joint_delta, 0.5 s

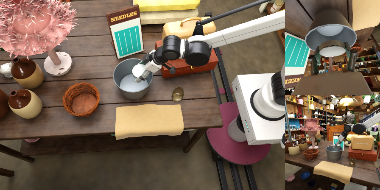R joints 11 15 125 0 57 0, 710 -131 151, 53 -11 -84, 19 98 0, 76. Torso joints 149. Camera 720 436 1041, -2 -45 -89, -100 6 -1

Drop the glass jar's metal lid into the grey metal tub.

R506543485504496497486
